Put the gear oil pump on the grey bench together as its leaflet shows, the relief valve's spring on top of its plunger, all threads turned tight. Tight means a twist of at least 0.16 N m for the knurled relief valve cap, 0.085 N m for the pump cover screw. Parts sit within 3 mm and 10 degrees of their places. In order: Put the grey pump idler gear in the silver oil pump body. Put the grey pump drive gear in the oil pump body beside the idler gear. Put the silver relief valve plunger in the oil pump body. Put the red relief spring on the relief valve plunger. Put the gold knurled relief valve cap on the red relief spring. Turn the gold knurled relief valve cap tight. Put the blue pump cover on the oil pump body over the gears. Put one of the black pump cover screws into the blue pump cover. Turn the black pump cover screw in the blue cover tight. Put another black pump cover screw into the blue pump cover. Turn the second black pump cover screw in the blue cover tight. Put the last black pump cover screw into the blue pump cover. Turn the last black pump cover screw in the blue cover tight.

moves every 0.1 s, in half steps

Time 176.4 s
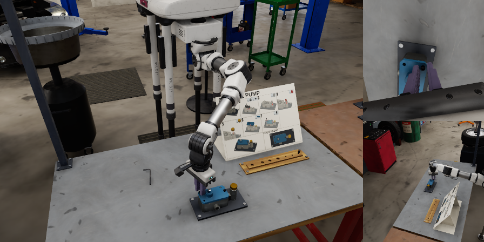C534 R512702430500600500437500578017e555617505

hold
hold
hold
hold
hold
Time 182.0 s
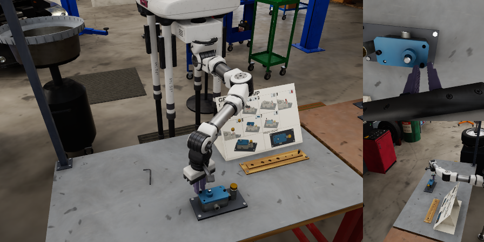C534 R512701430500600500425500433017e560629506

R500500500499370498500
R500500500498370499500
R500500500498370499500
R502500501498372501500
R500498500500372500500
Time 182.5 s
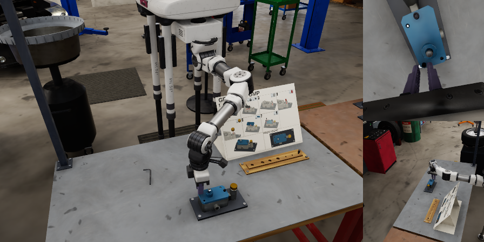C534 R512701430500600500527500404017e560628506

R500500500500370500500
R498500501499370498500
R500500500499370498500
R500500500499372498500
R502500499498370499500e496480499
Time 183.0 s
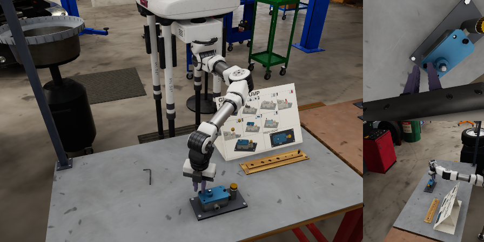C534 R512701430500600501598500482017e559626506

R500500500498370499500
R500498500498370499500
R500500500500372500500
R500500500499372498500
R502500499499370498500
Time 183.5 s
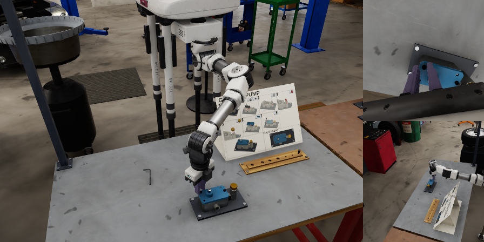C534 R512701430500600500560500580017e558622506

R502500499499372498500
R504504499500396500500
R502510499500426500500
R504510499500460500500
hold
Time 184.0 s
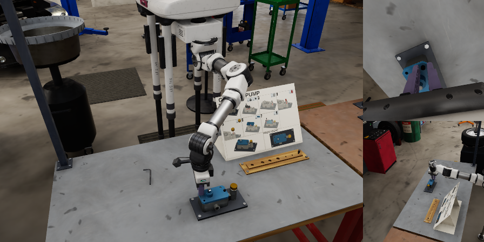C534 R513702430500600500486500599017e556620505

hold
hold
R500500500500500500483
hold
hold
hold
